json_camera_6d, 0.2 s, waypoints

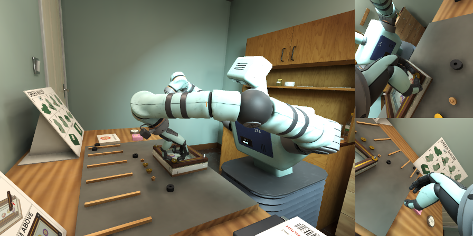R -85 -9 856, -5 98 19, -90 3 -43, 28, tips 13 19 104, 20 59 105, 5 60 105. L -9 139 563, -7 95 30, -98 0 -20, 7, tips 14 -25 91, 15 -52 92, 6 -38 54. Base. Camera 1131, 5 -98 -19
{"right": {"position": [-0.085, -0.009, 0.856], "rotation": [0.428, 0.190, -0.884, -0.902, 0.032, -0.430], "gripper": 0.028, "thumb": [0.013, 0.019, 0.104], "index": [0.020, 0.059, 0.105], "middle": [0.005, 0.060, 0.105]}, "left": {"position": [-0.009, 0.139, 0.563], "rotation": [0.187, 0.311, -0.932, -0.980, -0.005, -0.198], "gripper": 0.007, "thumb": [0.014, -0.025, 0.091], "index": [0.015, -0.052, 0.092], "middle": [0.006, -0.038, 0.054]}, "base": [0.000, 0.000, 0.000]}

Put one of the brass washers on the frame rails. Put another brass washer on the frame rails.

{"right": {"position": [-0.085, -0.009, 0.856], "rotation": [0.428, 0.190, -0.884, -0.902, 0.032, -0.430], "gripper": 0.028, "thumb": [0.013, 0.020, 0.104], "index": [0.020, 0.060, 0.105], "middle": [0.005, 0.060, 0.105]}, "left": {"position": [-0.009, 0.144, 0.564], "rotation": [0.187, 0.311, -0.932, -0.980, -0.005, -0.199], "gripper": 0.004, "thumb": [0.014, -0.027, 0.089], "index": [0.015, -0.050, 0.091], "middle": [0.006, -0.037, 0.055]}, "base": [0.000, 0.000, 0.000]}
